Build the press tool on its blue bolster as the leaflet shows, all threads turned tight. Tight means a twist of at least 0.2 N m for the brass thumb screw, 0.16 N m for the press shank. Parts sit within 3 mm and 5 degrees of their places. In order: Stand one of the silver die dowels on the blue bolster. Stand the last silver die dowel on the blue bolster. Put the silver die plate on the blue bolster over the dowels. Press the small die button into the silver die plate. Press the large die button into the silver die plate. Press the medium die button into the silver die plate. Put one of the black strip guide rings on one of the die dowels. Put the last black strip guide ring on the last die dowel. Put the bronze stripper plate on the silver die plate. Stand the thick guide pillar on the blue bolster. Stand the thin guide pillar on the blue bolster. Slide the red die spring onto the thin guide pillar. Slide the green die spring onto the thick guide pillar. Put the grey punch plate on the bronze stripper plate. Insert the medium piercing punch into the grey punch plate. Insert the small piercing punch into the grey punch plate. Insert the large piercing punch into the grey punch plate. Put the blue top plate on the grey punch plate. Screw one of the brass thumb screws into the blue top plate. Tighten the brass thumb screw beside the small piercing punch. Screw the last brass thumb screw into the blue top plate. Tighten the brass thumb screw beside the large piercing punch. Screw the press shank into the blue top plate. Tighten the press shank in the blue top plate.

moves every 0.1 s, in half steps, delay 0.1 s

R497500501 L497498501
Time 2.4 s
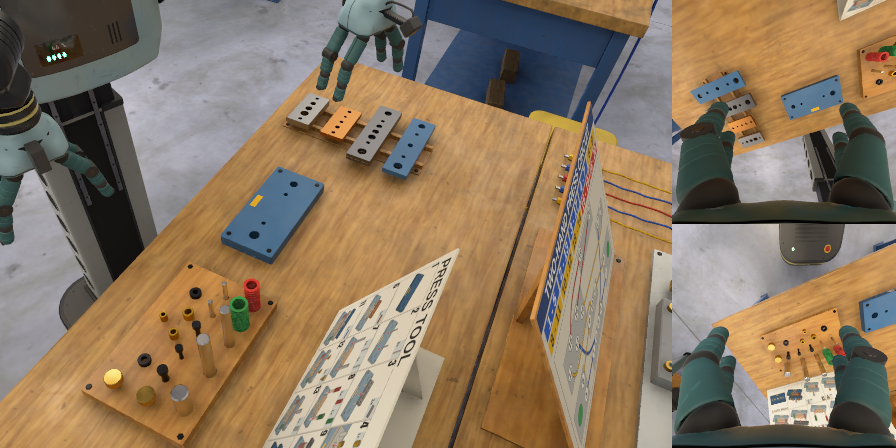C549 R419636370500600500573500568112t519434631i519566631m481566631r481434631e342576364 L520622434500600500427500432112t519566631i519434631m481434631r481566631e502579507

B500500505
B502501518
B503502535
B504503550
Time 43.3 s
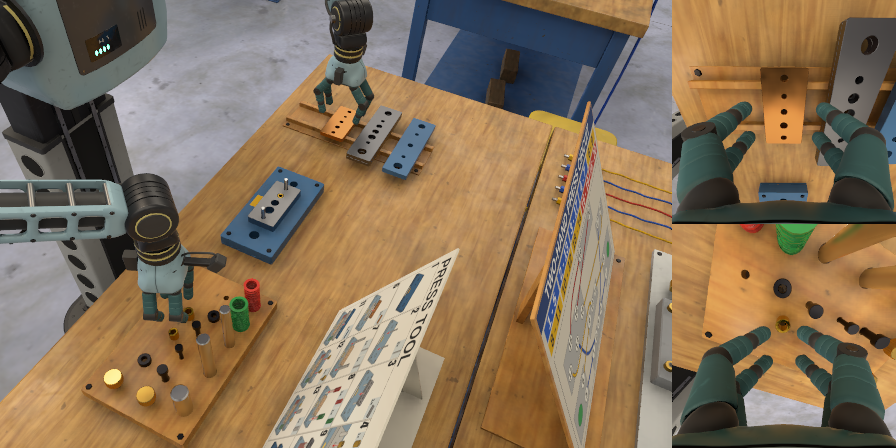C549 R450690367500600500499500400026t519479631i519521631m481521631r481479631e381610345 L519688500500600500590500457066t519541631i519459632m481459631r481541631e485610565

R497528501t500506500i500494500m500495500r500505500
Rt500510500
Rt500505500i500494500m500495500r500505500
R497502501t500505500i500494500m500495500r500505500
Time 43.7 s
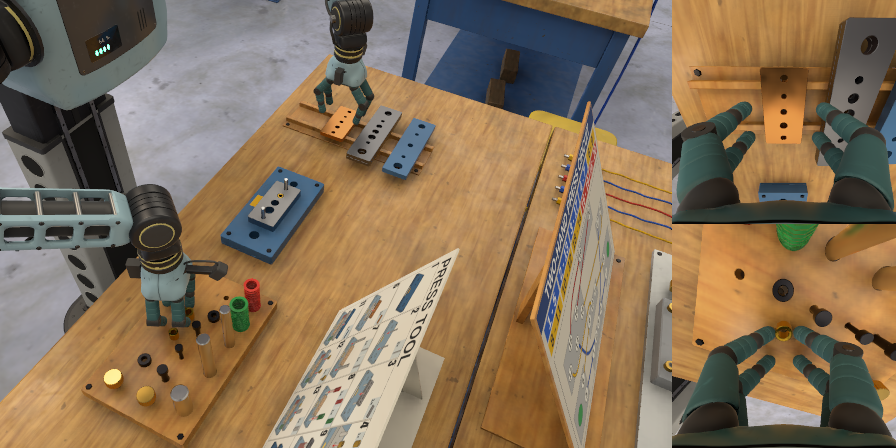C549 R450694367500600500499500400015t519485631i519517632m481517631r481483631e383611345 L519688500500600500590500457066t519541631i519459632m481459631r481541631e485610565

Rt500501500i500499500m500495500r500505500
Rt500502499i500497498m500498499r500502499
Rt500505498i500491497m500495498r500505498
Rt500506498i500489496m500494497r500506497
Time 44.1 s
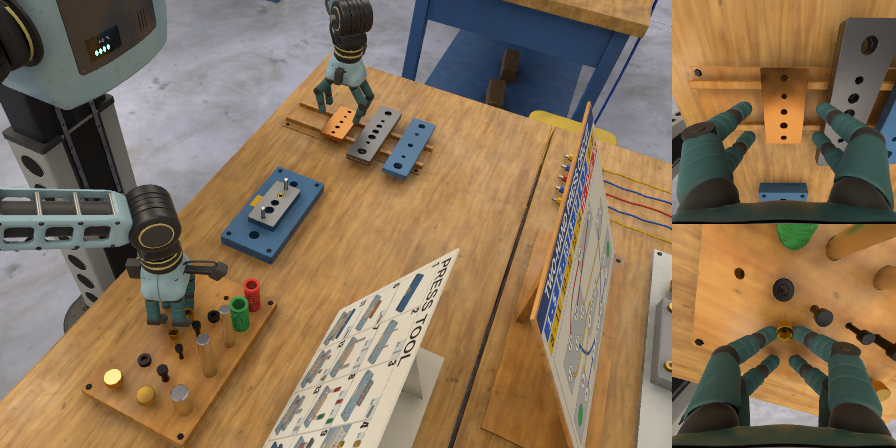C549 R450694368500600500499500400014t519486631i519516632m481513631r481487631e383611345 L519688500500600500590500457066t519541631i519459632m481459631r481541631e485610565

Rt500506498
R497490501
R499478502
R501456504
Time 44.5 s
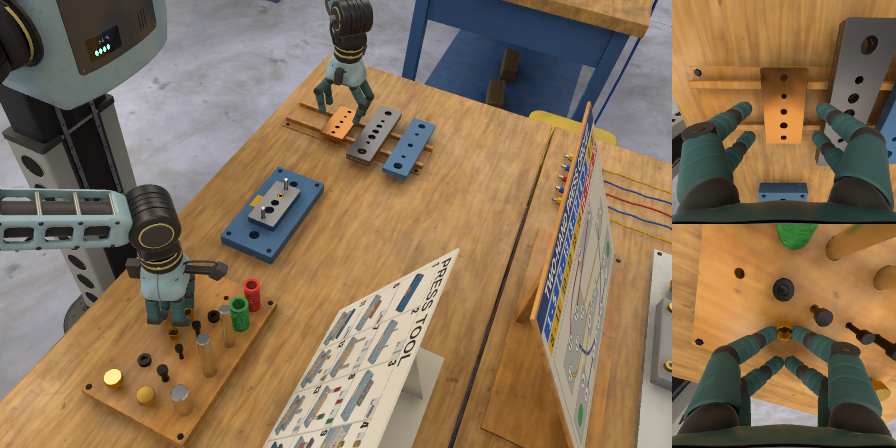C549 R450694368500600500499500400012t519487631i519515631m481508628r481492628e383611345 L519688500500600500590500457066t519541631i519459632m481459631r481541630e485610565

R505442512500498500500
R515442532499492504500e525478501
R528452557498486508500e561474504
R544466583496478511500
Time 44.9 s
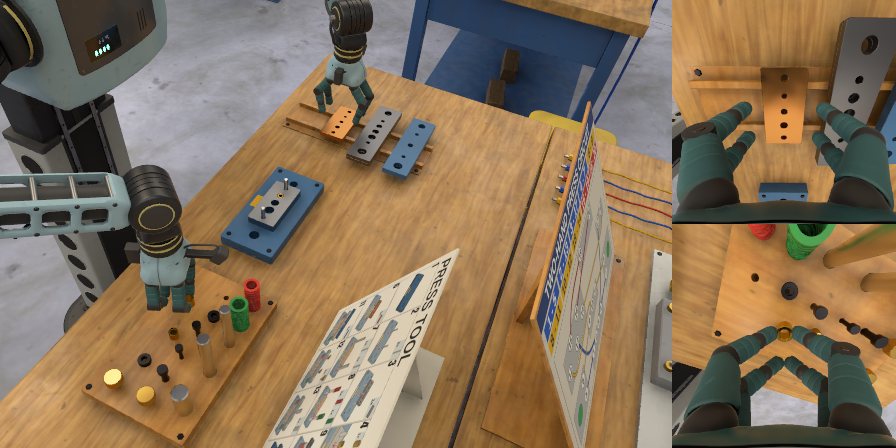C549 R452686370499600499501499400012t519487631i519515631m481508628r481492628e382609345 L519688500500600500590500457066t519541631i519459632m481459631r481541630e485610565

R555474605496474513500
R562478618496470513500
R564478624496468513500
R564478626496468513500
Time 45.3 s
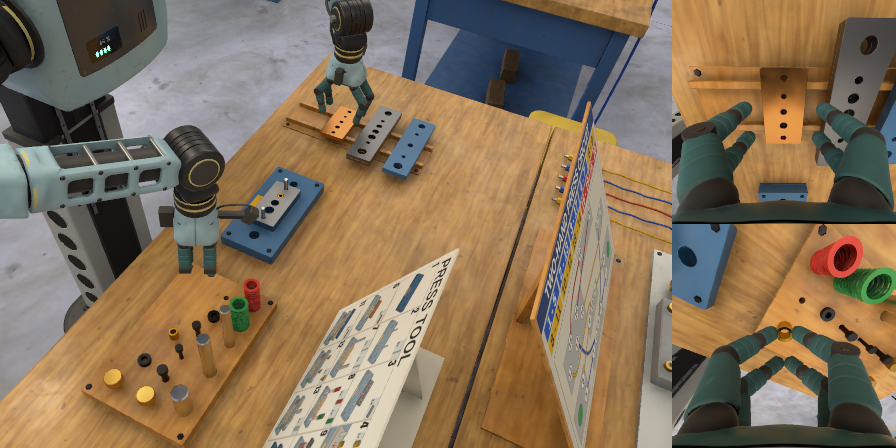C549 R460682385493600496515497401012t519487631i519515631m481508628r481492628e399606348 L519688500500600500590500457066t519541631i519459632m481459631r481541630e485610565

R564478626498468514500e637486572
R564478626498470514500
R564480626500470515500
R559486621500470515500
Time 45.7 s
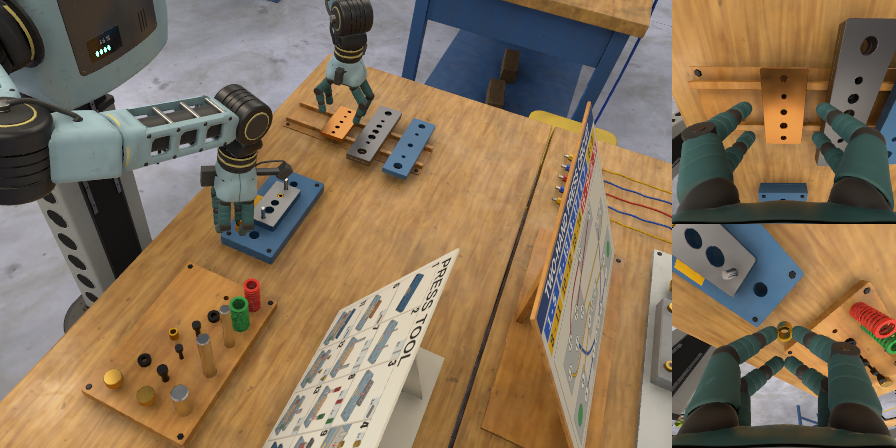C549 R470679405485599492531497405012t519487631i519515631m481508628r481492628e421604358 L519688500500600500590500457066t519541631i519459632m481459631r481541631e485610565

R554496609500474513500
R541516584501480509500
R528536557501486504500
R513546531
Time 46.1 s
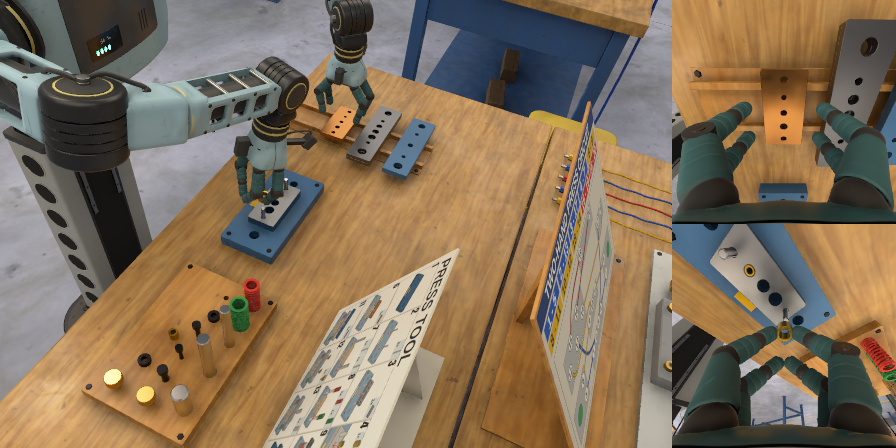C549 R478679421479597489544500410012t519487631i519515631m481508628r481492628e436605373 L519688500500600500590500457066t519541631i519459632m481459631r481541630e485610565

R505546512500496500500
R501534503
R498524499
R498516499
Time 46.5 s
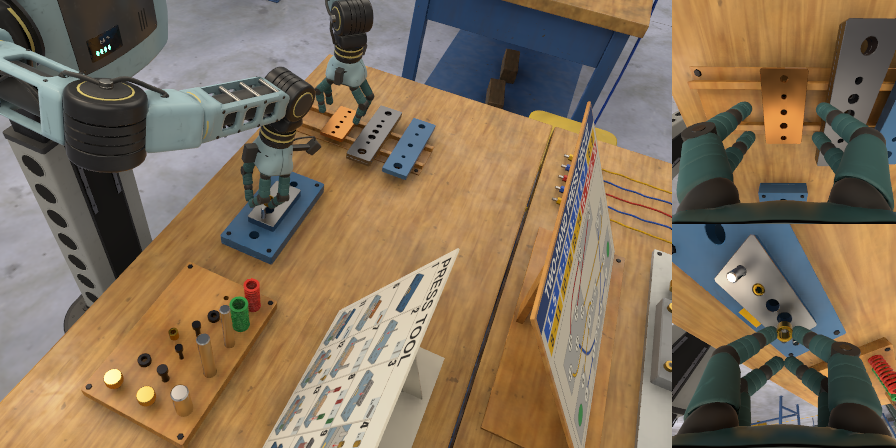C549 R480685424478597489546500411012t519487631i519515631m481508628r481492628e440609378 L519688500500600500590500457066t519541631i519459632m481459631r481541631e485610565

R498510499
R496506499
R496504499
hold
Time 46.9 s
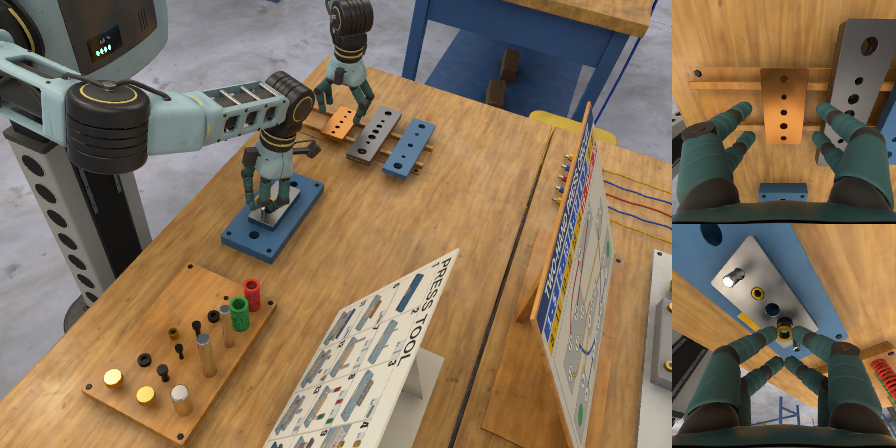C549 R480687424479597489546500411012t519487631i519515631m481508628r481492628e440610378 L519688500500600500590500457066t519541631i519459632m481459631r481541631e485610565

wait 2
R498500499
hold
R498502499
R496504499
R496506499
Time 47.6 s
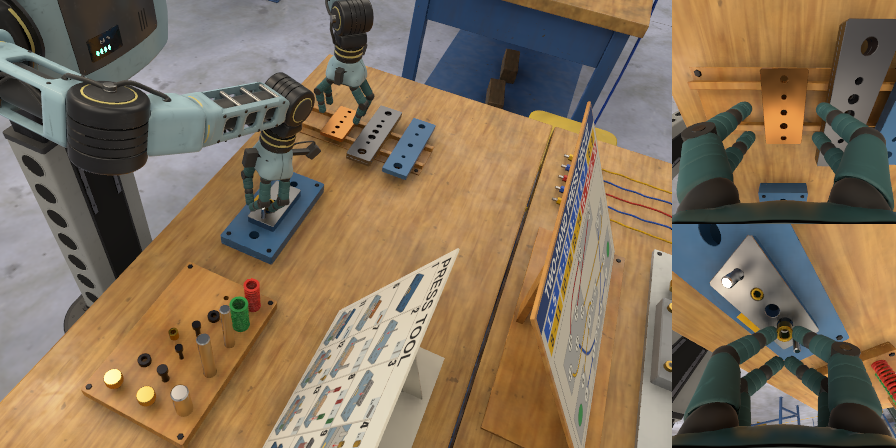C549 R480688424479597489546500411012t519487631i519515631m481508628r481492628e440610378 L519688500500600500590500457066t519541631i519459632m481459631r481541631e485610565

R496506499
R498506499
R502504501
R502504501504500493500
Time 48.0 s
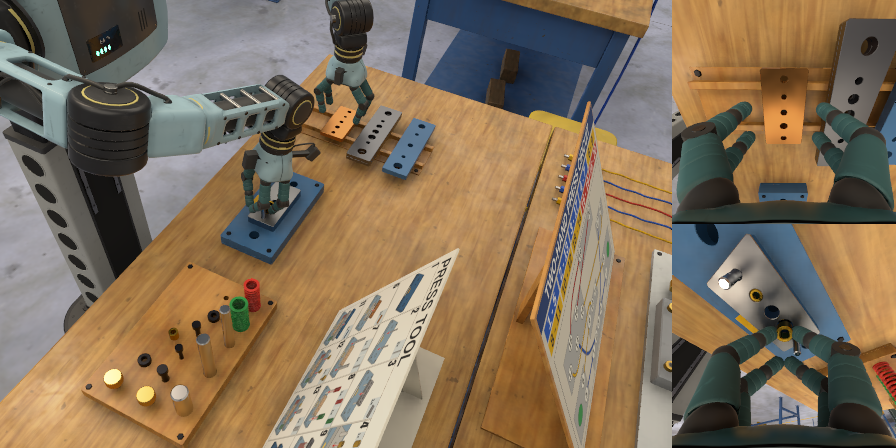C549 R480689424479597489546500411012t519487631i519515631m481508628r481492628e440611378 L519688500500600500590500457066t519541631i519459632m481459631r481541631e485610565

R496504499510500482500
R490506497515500471500
R487506494517500465500
R489506495516500469500
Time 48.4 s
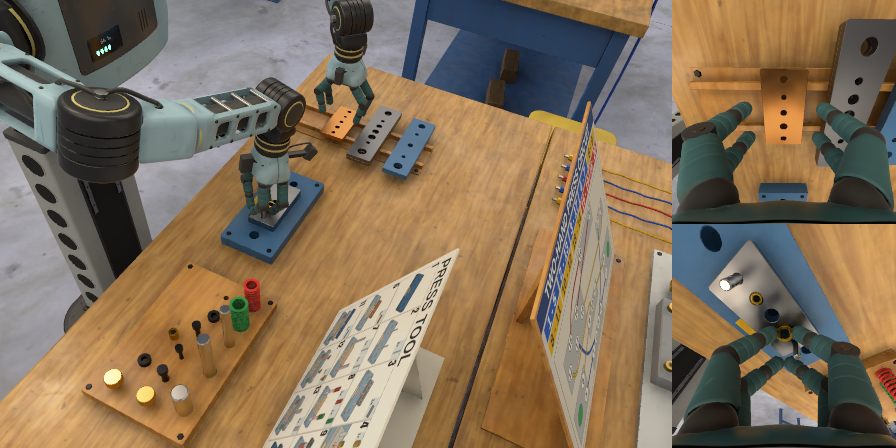C549 R480690424488599493546500411012t519487631i519515631m481508628r481492628e438611375 L519688500500600500590500457066t519541631i519459632m481459631r481541630e485610565

R490504497511500478500
R494502498508500488500t500503499i500495499
R496502499504498493500t499500500i500500499
Rt500498500i500502500m500502500r500498500
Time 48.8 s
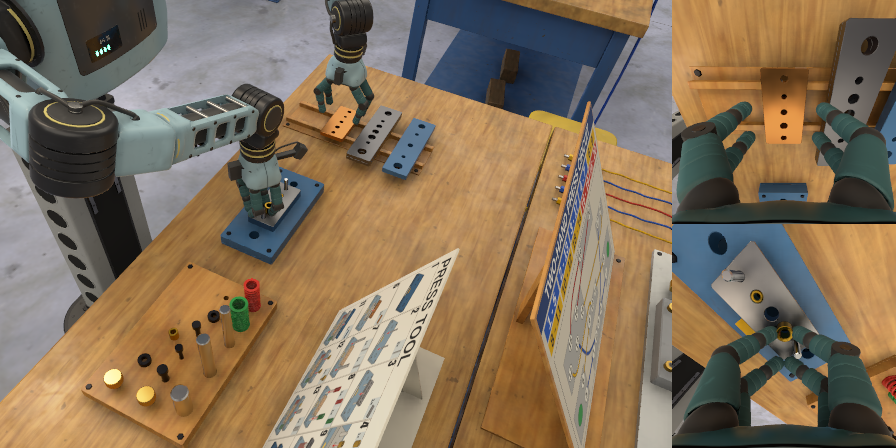C549 R479691423500600499546500411013t519487631i519515632m481508628r481492628e433611368 L519688500500600500590500457066t519541631i519459632m481459631r481541631e485610565

R496500499501500498500t500496500i500504500m500505500r500495500
Rt501493500i500506500m500508501r500492501
R498496499t500493500i500507500m500509502r500491502
R498494499t500496500m500508502r500492502
